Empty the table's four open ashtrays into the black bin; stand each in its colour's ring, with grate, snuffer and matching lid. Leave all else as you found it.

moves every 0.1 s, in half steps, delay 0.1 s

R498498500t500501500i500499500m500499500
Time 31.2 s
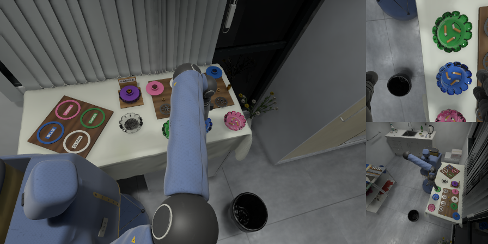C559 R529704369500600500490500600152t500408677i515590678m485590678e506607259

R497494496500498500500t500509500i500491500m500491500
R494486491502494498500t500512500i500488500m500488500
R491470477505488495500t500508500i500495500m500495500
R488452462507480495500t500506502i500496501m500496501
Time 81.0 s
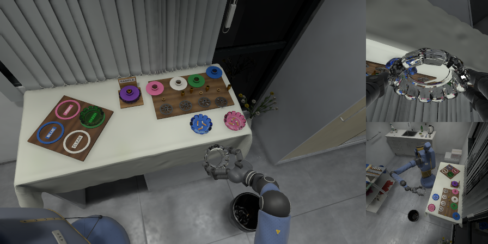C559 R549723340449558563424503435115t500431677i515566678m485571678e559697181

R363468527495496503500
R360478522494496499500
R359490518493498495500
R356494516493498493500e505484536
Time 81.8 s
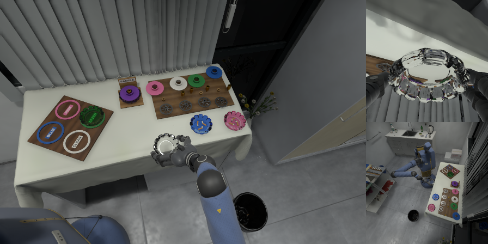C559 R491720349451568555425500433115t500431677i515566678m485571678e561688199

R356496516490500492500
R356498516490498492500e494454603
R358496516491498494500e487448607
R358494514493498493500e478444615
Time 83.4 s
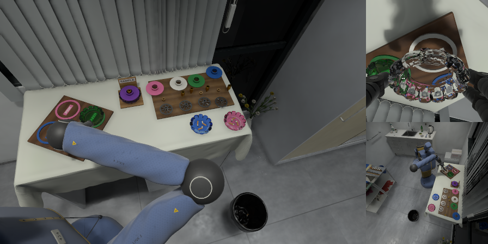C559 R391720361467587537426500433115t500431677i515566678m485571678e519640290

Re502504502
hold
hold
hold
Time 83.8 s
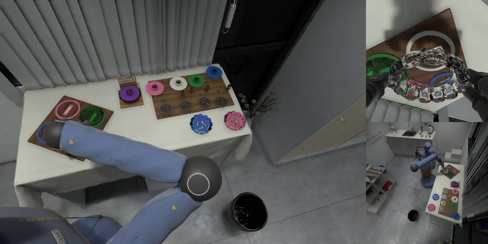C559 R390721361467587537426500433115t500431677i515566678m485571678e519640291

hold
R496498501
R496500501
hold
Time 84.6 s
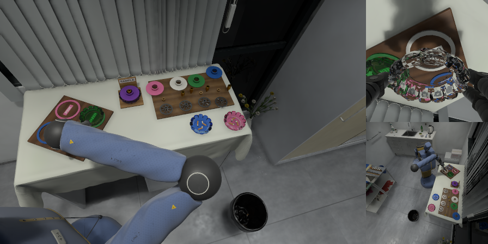C559 R390722362467587537426500433115t500431677i515566678m485571678e519641292

R484540509
R478556514e491532536
R476564515e490536541
R480564512e493538538
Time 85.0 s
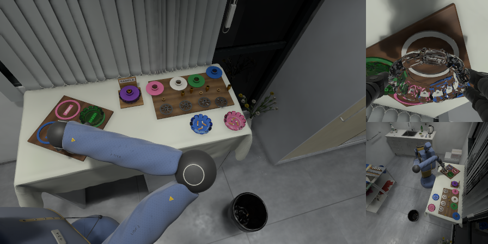C559 R386733365467587537426500433115t500431677i515566678m485571678e516647300

R487548507e501530524
R494532501
R498516498
R500512498
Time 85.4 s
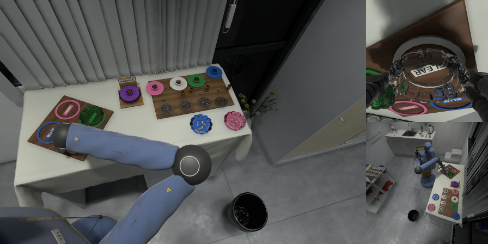C559 R385742366467587537426500433115t500431677i515566678m485571678e515651304

hold
hold
hold
Rt500514501i500488501m500489502
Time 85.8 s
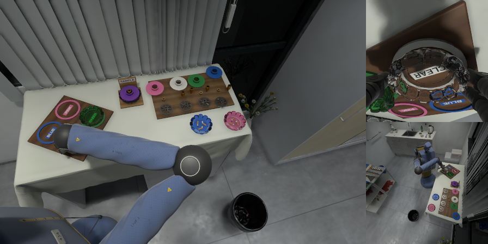C559 R385742366466587537426500433114t500431677i515566678m485571678e516652304

Rt500506501i500495501m500496501
R496496499t500499500i500501500m500501500
R498496498t500498500i500502500m500502500
R498496498t500497500i500503500m500503500
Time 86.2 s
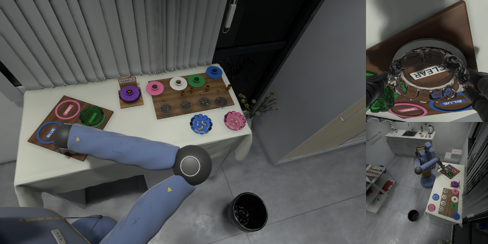C559 R385742366466587537426500433118t500429677i515567678m485572678e515652304

Rt500497500i500504500m500504500
Rt500492500i500510500m500508500
Rm500505500
Rt500495500i500506500m500501500
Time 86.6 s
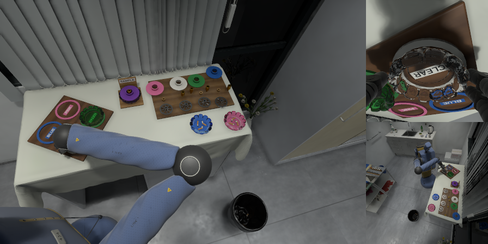C559 R385742365467587537426500433133t500422677i515576678m485579679e515651304

R498492500
R498480500
R498456498
R500432498
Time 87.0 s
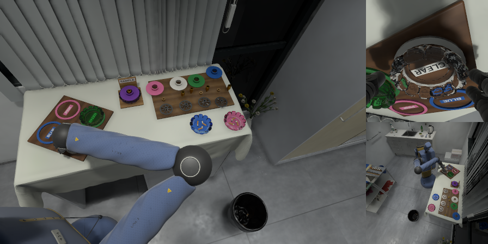C559 R385738366467587537426500433134t500420677i515577678m485577679e515649302

R513424502500502500500e512464459
R536434505500504500500
R567456511500506500500
R601478517500510500500
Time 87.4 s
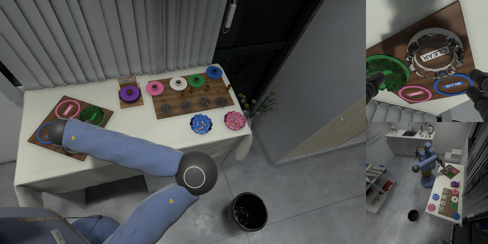C559 R393725366468587538424500435134t500420677i515577678m485577679e520644292

R622492519500512500500e574528422
R628496519500512500500e573528416
R630494519500512498500
R633494521500514498500
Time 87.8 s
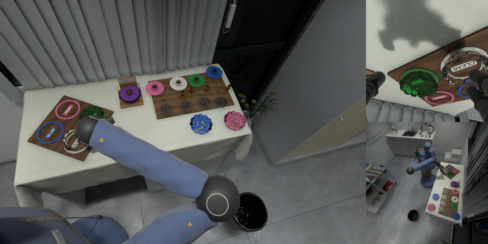C559 R421724370470586541419500442134t500420677i515577678m485577679e535649275

R633494521500514498500
R635496520500514498500e548530423
R632494519500514498500e542524424
R633492521502514498500e537524429
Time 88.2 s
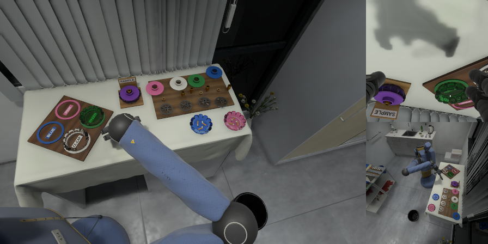C559 R450723375474587543414499450134t500420677i515577678m485577679e545656259

R633494521502514498500e532524436
R633494521500514498500e528524444
R633494521500514498500e522522449
R633494521500514498500e520520455
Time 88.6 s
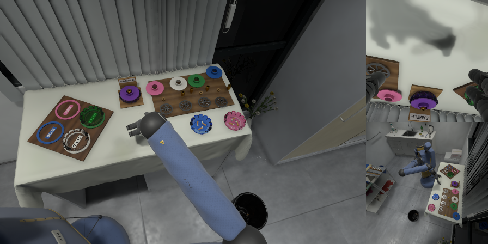C559 R479722379478587545409499458134t500420677i515577678m485577679e551660247

R632494519502514498500e517518460
R633492521502514498500e514516467
R631492521500514498500e510516478
R633492521500514498500e508512480
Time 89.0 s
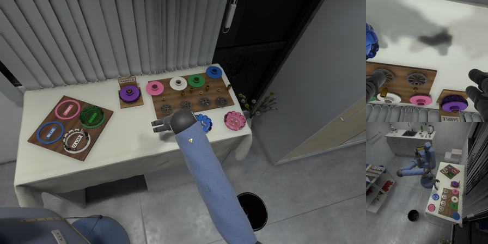C559 R507721383482587547406499466134t500420677i515577678m485577679e553663240

R633494521502514498500e507512484
R633494521502514498500e505508493
R633494522500514498500e502506502
R631492523500514498500e500504510
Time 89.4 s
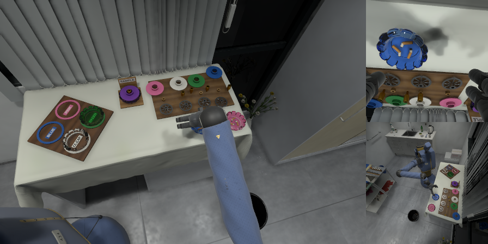C559 R537721387487587548403499475134t500420677i515577678m485577679e554664239

R631492523502514498500e499506515
R631492521502514498500e496502521
R631492521501516496500
R631492523501516496500
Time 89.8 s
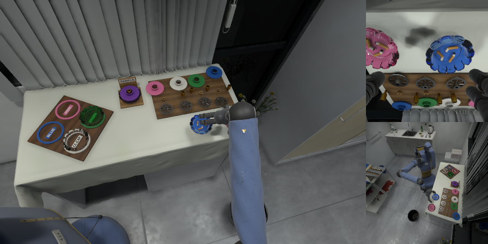C559 R565720391491586549401499484134t500420677i515577678m485577679e553664243

R620494521500514498500
R604494518500512498500
R578492515
R547492511501506496500
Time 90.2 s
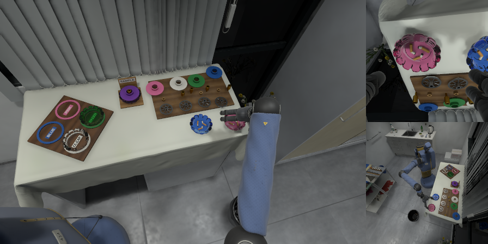C559 R589720394495587549400499492134t500420677i515577678m485577679e551664251

R524492507
hold
hold
hold
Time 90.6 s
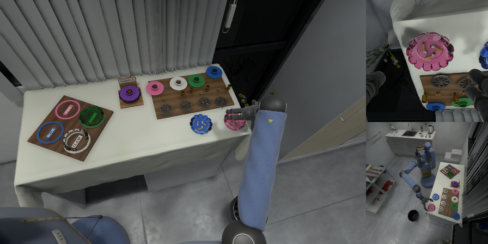C559 R592719395497587550400500493134t500420677i515577678m485577679e550664253

hold
hold
hold
R496494501
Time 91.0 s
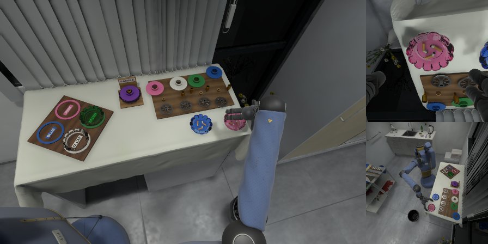C559 R592719395497587550400500494134t500420677i515577678m485577679e551664253

hold
hold
hold
R496510501
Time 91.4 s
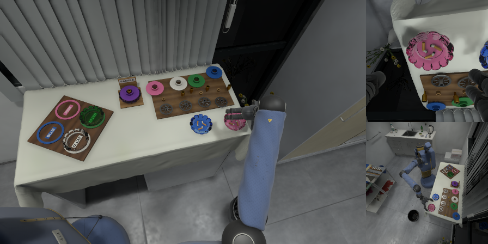C559 R592719395497587550400500494134t500420677i515577678m485577679e550664253

R496528503
R495556507e511532502
R492580512e515544501
R493592516e514550507
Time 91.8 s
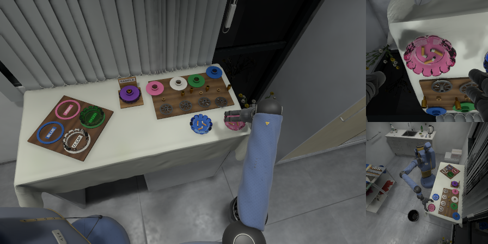C559 R591730397497587550400500494134t500420677i515577678m485577679e552669253

R494588522
R494564522
R493536518
R495512507
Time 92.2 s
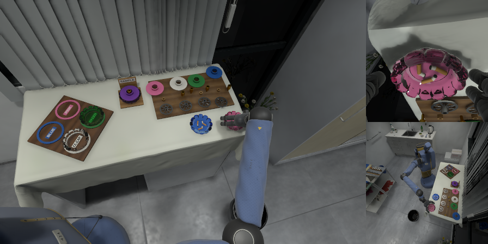C559 R591745401497587550400500494134t500420677i515577678m485577679e554676256

hold
hold
hold
R498496500
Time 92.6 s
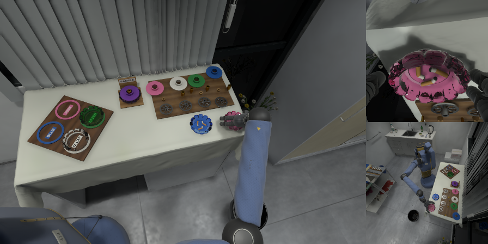C559 R591746401497587550400500494134t500420677i515577678m485577679e554676256

hold
hold
hold
hold
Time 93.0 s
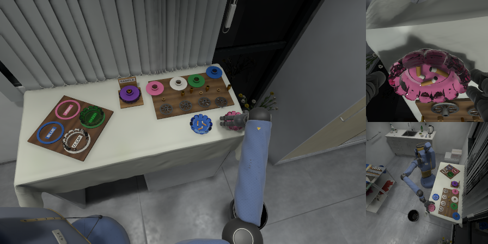C559 R591746401497587550400500494134t500420677i515577678m485577679e554676256

hold
hold
hold
hold
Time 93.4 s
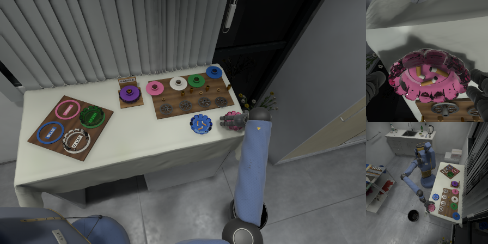C559 R591746401497587550400500494134t500420677i515577678m485577679e554676256

hold
hold
Rt500503500i500499500m500499500
Rt500505500i500496500m500496500
